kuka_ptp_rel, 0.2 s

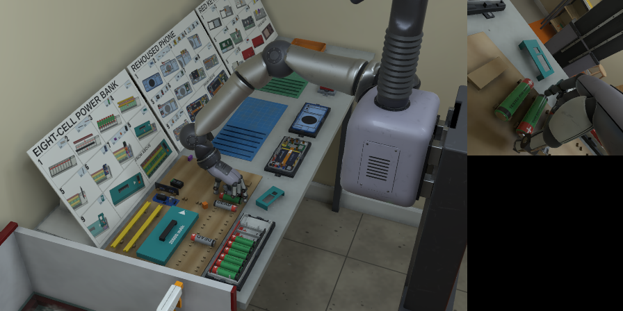R joints 97 9 36 69 -32 -76 -149, 432 -65 21, 0 0 -100, -100 0 0, 50, tips 13 -3 105, 13 81 105, 5 36 62, -8 34 55. Torso joints 828. Base. Camera -64 1010 1065, 33 -72 -61, -92 -40 -1

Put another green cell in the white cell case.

PTP_REL {A1 -0.04, A2 0.05, A3 -0.07, A4 0.15, A5 -0.03, A6 0.17, A7 0.00}
GRIP(46.1)
SET_thumb({thumb_x -0.1, thumb_y 4.0, thumb_z 0.0})
SET_index({index_x 0.0, index_y -3.9, index_z 0.0})
